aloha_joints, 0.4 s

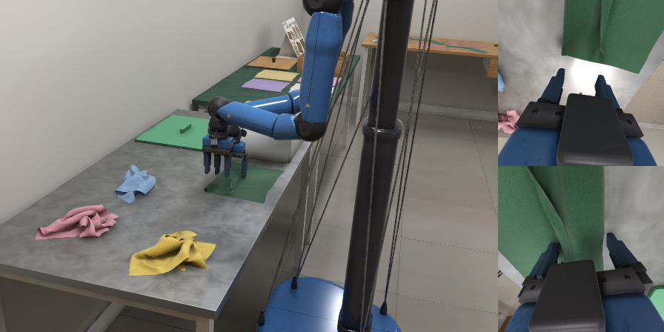R joints -30 5 77 0 -82 -59, 404 -27 816, 0 0 -100, 100 -1 0, 94. L joints -12 -5 101 0 -96 -78, 399 146 892, 1 0 -100, -100 1 -1, 60. Torso joints 817. Base. Camera -140 1739 1612, 24 -89 -38, -96 -27 4
[-0.216, -0.088, 1.770, 0.001, -1.675, -1.364, 0.64, -0.528, 0.082, 1.342, 0.000, -1.425, -1.038, 1.00, 0.817, 0.000, 0.000, 0.000]

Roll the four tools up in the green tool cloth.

[-0.215, -0.087, 1.769, 0.001, -1.675, -1.364, 0.64, -0.519, 0.101, 1.318, 0.000, -1.420, -1.047, 0.91, 0.817, 0.000, 0.000, 0.000]
